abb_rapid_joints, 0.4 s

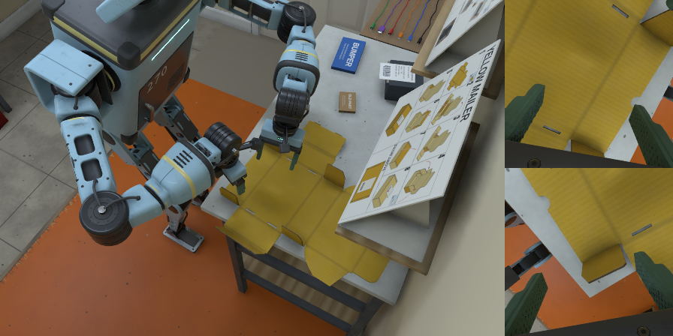R joints 98 45 -88 121 84 -84 10, 388 -156 930, -6 11 -99, 90 -42 -10, 90. L joints 96 11 -83 84 85 -82 -7, 474 -46 931, -8 -23 -97, -97 -18 13, 88. Torso joints 461. Base. Camera 781 -649 1951, -29 45 -84, 87 48 -4
T_ROB_R: MoveAbsJ [98.0,45.5,-87.9,120.9,84.4,-83.8,10.3], vmax, fine, tool0;
T_ROB_R: g_MoveTo 90.4;
T_ROB_L: MoveAbsJ [96.3,10.7,-83.3,83.8,85.3,-81.6,-7.0], vmax, fine, tool0;
T_ROB_L: g_MoveTo 88.0;
Set_torso [460.7];
Set_base [0.0,0.0,0.0];

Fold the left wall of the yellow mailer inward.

T_ROB_R: MoveAbsJ [98.3,46.7,-91.9,123.4,77.7,-86.1,-6.0], vmax, fine, tool0;
T_ROB_L: MoveAbsJ [95.1,4.5,-88.1,72.5,81.1,-77.7,-29.2], vmax, fine, tool0;
Set_torso [461.6];
Set_base [-0.1,0.1,0.0];
